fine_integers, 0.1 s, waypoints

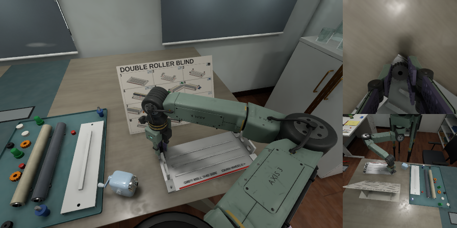R 605 59 786, 0 0 -100, 83 -55 0, 22. Base. Head 2 45. Camera 237 3 1346, 71 2 -70, 3 -100 0
60473,5872,78633,-27670,-14854,35,2215,0,0,0,313,7801

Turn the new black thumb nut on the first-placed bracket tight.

60532,5859,78662,-30566,-7186,29,1596,-57,11,-2,335,7812
